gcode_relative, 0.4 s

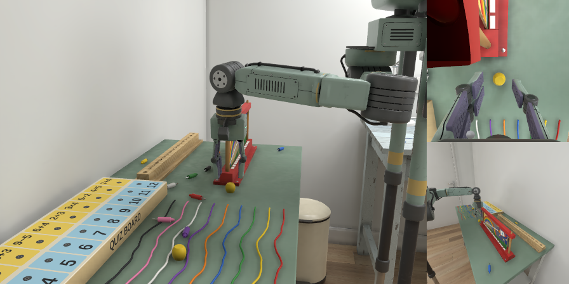R 578 220 821, 0 -12 -99, -100 0 0, 48. Base. Camera 395 1236 1145, 21 -95 -23, -98 -22 0

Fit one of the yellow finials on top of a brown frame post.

G91 G1 X-2.0 Y0.0 Z-19.4 A0.0 B0.0 C0.0 S37.5
